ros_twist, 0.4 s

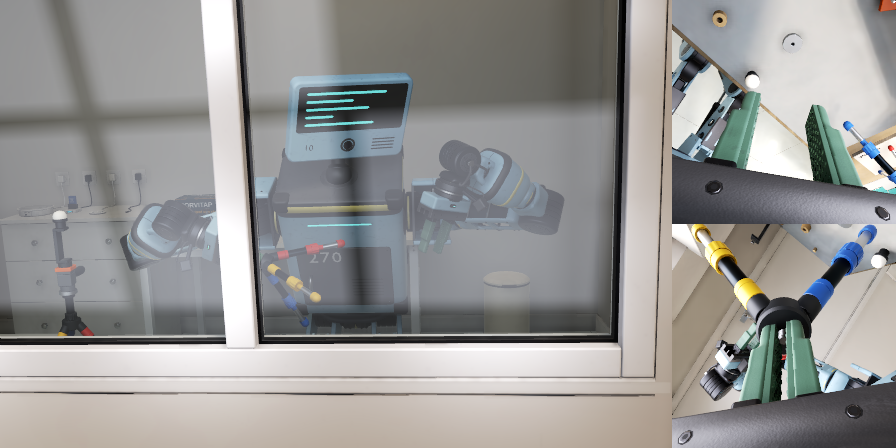R 521 -148 296, -1 90 -44, -65 -34 -68, 6. L 464 238 302, -4 -32 -95, 68 -70 21, 36. Base. Camera 2051 221 643, -98 -12 -17, -11 99 -4

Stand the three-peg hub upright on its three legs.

right_twist: {linear: {x: -0.011, y: 0.029, z: -0.022}, angular: {x: -0.22, y: -1.12, z: 0.61}}
right_gripper: {position: 0.000}
left_twist: {linear: {x: -0.063, y: 0.097, z: -0.016}, angular: {x: 0.67, y: -0.11, z: 0.02}}
left_gripper: {position: 0.036}
cmd_vel: {linear: {x: 0.000, y: 0.000}, angular: {z: 0.000}}
